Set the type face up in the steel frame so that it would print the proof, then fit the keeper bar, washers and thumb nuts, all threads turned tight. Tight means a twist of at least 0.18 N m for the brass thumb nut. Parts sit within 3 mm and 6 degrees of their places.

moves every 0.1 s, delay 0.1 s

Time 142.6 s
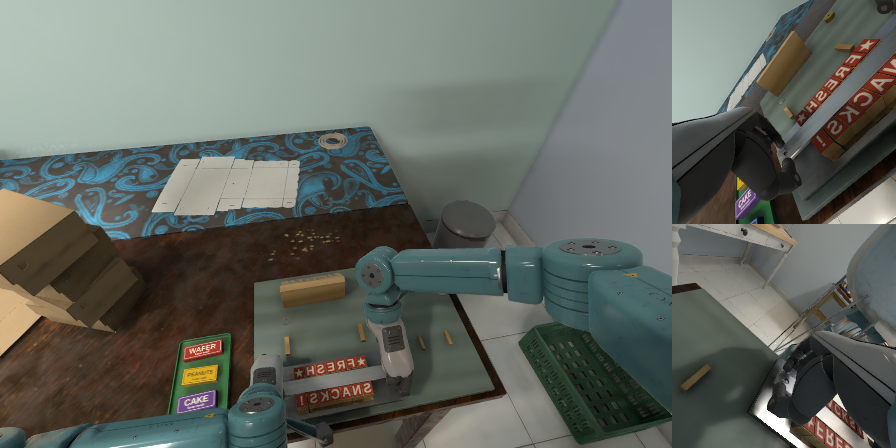C547 R525659303500600500518500402010t517530607i518564607m506545562e573580302 L468658293487599497517500402010t518470606i518436608m506455563e407599253

R500505500 L499505500
R501505501 L500506500
R501505501 L500506500
R501505500 L500505500
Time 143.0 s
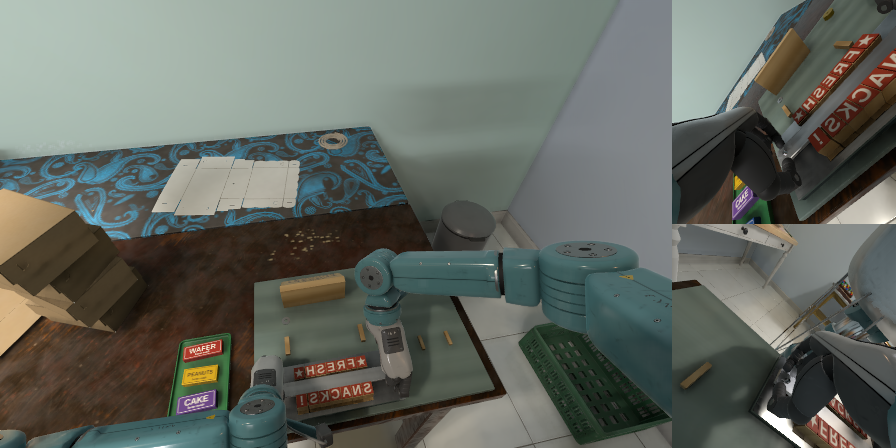C547 R524661303500600500518500402010t517530607i518564607m506545562e572581301 L468660293487599497517500402010t518470606i518436608m506455563e408599253

R500504500 L499505499
R500500500 L500500500
hold
hold
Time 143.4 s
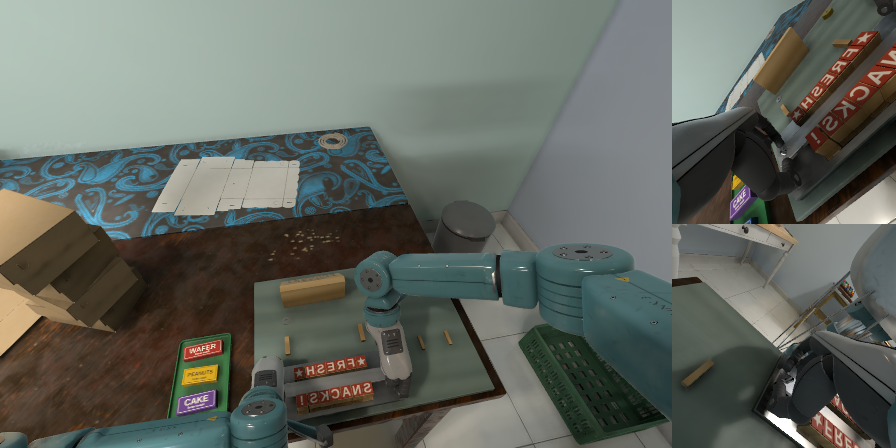C547 R525662303500600500518500402010t517530607i518564607m506545562e572581301 L468661293487599497517500402010t518470606i518436607m506455563e408599253

hold
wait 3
R500499500 L499500499
hold
hold
